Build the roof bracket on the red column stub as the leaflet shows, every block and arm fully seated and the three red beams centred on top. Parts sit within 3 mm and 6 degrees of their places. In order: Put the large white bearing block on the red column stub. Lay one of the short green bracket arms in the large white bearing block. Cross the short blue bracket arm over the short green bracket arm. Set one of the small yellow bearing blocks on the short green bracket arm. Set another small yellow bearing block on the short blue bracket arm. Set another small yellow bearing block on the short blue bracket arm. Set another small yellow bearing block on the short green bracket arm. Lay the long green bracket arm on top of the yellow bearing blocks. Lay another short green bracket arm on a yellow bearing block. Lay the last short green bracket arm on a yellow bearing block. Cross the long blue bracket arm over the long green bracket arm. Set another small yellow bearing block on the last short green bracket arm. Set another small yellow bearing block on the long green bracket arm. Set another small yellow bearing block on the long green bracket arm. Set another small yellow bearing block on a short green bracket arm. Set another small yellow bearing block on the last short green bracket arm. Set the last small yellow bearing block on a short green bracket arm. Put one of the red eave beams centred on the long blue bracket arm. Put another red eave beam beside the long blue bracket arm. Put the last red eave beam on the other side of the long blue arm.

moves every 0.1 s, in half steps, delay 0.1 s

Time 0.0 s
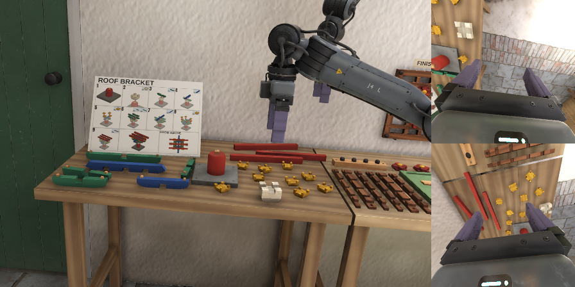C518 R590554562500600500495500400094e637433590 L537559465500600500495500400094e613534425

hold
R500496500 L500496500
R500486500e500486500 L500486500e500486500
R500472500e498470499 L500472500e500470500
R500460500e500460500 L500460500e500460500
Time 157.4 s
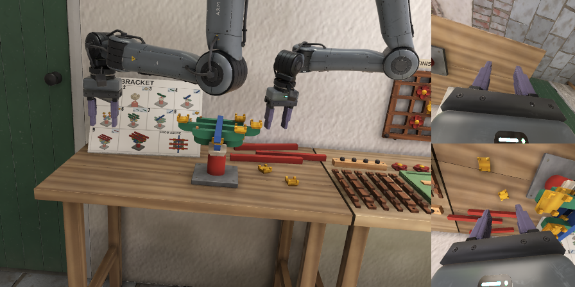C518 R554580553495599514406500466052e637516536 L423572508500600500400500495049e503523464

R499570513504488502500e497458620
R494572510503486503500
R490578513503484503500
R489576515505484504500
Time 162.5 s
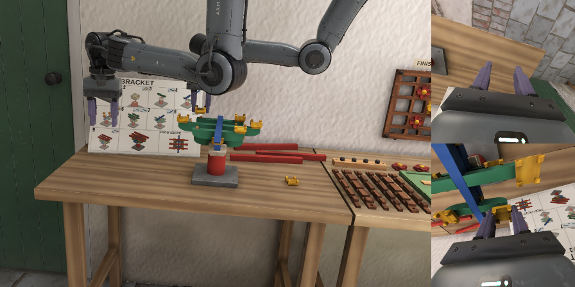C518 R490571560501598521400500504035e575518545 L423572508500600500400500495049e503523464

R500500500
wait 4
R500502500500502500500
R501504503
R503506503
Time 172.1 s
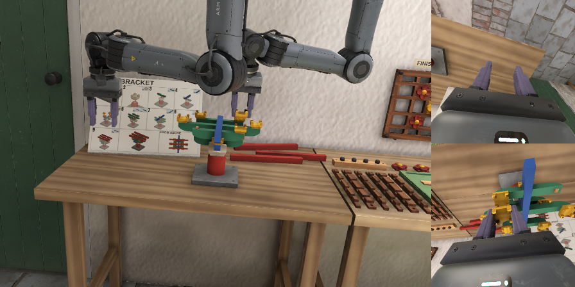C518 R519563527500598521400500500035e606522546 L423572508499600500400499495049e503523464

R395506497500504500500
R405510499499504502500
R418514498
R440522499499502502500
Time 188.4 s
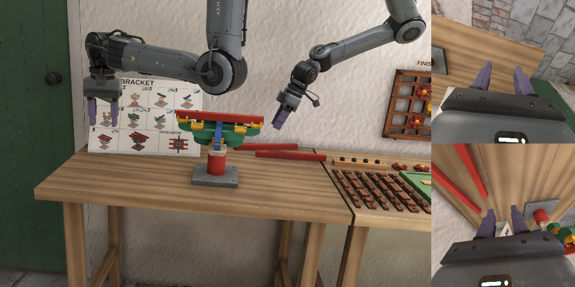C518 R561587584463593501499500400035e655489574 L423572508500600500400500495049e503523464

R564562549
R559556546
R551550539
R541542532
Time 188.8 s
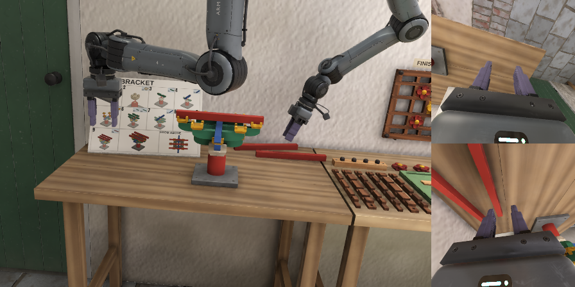C518 R575601594462593500500500400035e656488573 L423572508500600500400500495049e503523464

R531534524500498500500
R515524515
R502516505
R498508499
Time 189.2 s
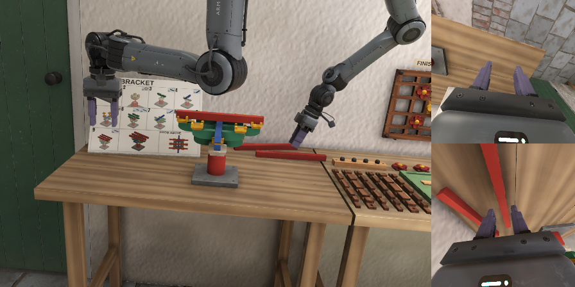C518 R582609600462593500501500400035e654490573 L423572508500600500400500495049e503523464

hold
hold
R500500500
hold
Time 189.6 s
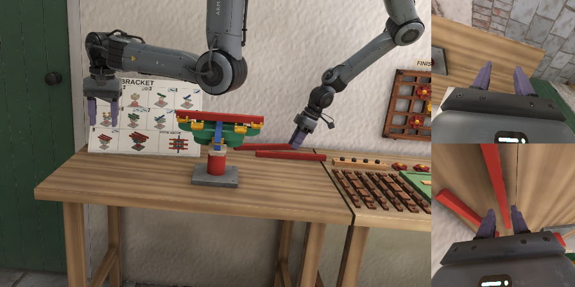C518 R582610600462593500501500400035e653491573 L423572508500600500400500495049e503523464

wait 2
R503508499
R503516499
R501524498
R498528499
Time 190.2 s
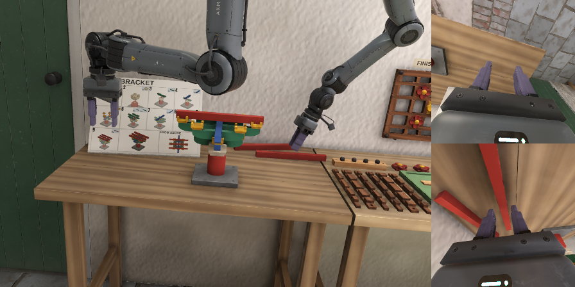C518 R582612600462593500501500400035e653492573 L423572508500600500400500495049e503523464

R494530500
R491528501
R491520501
R494512500
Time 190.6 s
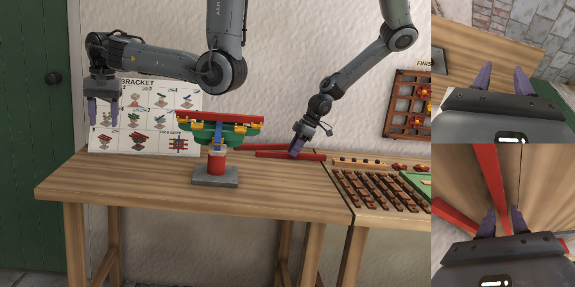C518 R581618600462593500501500400035e648497572 L423572508500600500400500495049e503523464

hold
hold
R500500500500500500465
hold
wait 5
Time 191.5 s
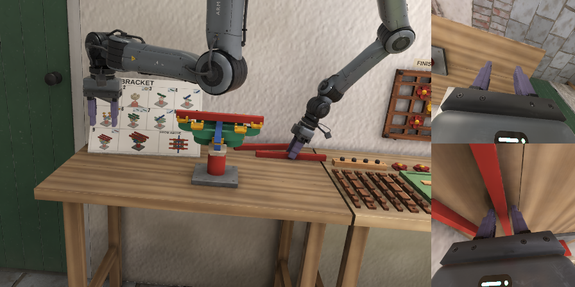C518 R580620600462593500501500400035e647498571 L423572508500600500400500495049e503523464

hold
hold
hold
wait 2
R500488500 L503500508
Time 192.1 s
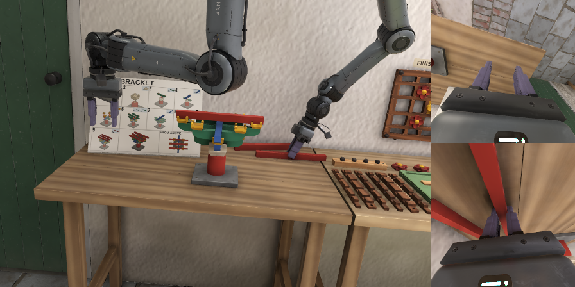C518 R580620600462593500501500400019e647498571 L423572508500600500400500495049e503523464

R500472500 L509500521
R498448499 L517500542
R492426494500502500500 L525500560
R480414490e536452517 L530500573
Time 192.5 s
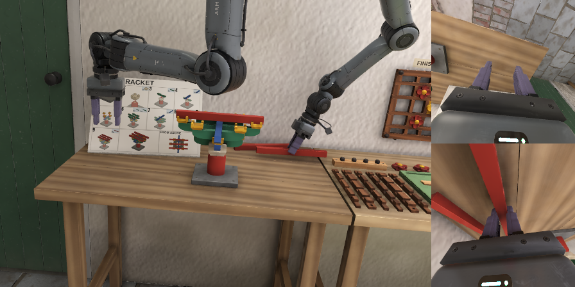C518 R580613599462593500501500400019e651494572 L426572513500600500400500495049e502523464

R468410482 L532500579
R455414477 L530500573
R446422469499502502500 L526500561
R435430464 L520498550
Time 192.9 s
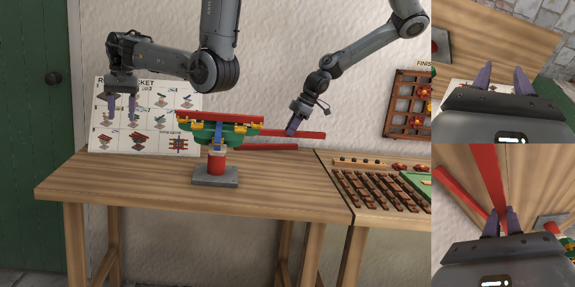C518 R574594596463593501500501400019e657485575 L433573529499600500400499495049e498523466

R429438462498502499500 L516500539
R426444460 L509500525
R425448457 L505500515
R424452455500502500500 L503500508
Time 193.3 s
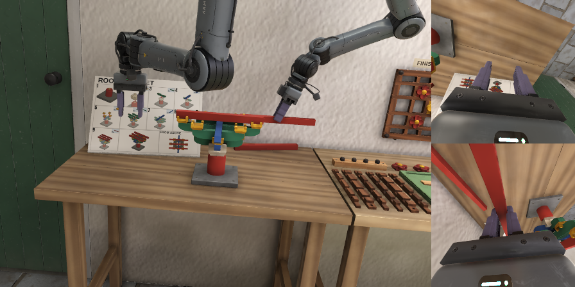C518 R558579587463593501498500400019e654487577 L436572538499600500400499495049e495523469

R419454455
R417460454
R418466453
R416470452500502500500
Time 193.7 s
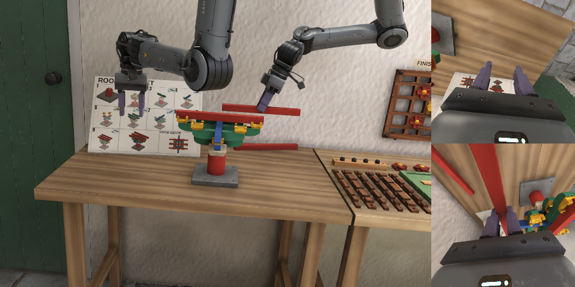C518 R540569578463593501497500400019e642496578 L437572539499600500400499495049e495523469

R414474451
R414478451
R418484453
R428490459500502500500
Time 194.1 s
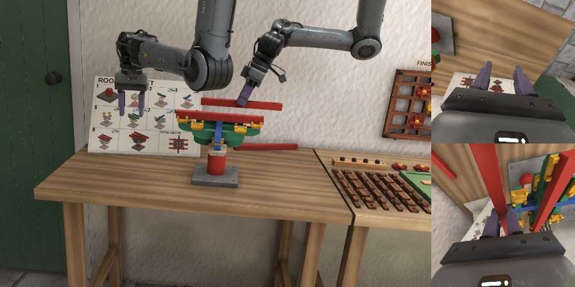C518 R521563567463593502496500400019e622506577 L437572539499600500400499495049e495523469

R440496466
R458506476
R474516485
R488518493
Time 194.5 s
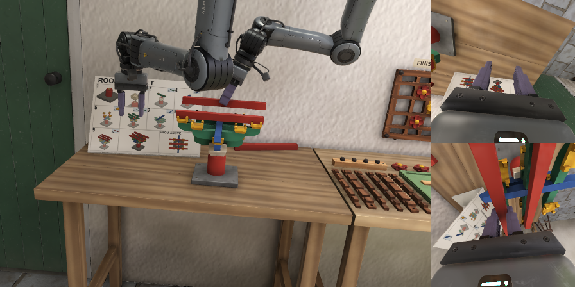C518 R508563559463593502495500400019e607511574 L436572539499600500400499495049e495523469

R496516498
hold
R502502501
hold
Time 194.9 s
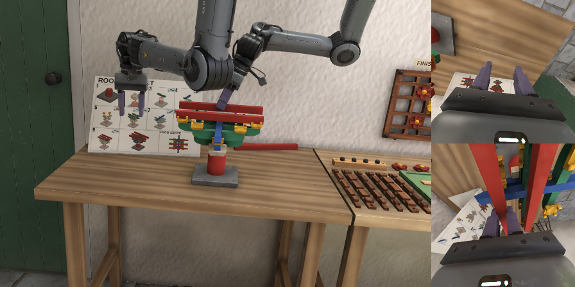C518 R506566558463593502495500400019e606511574 L437572539500600500400500495049e495523469

hold
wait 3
R499502502
hold
R499504502
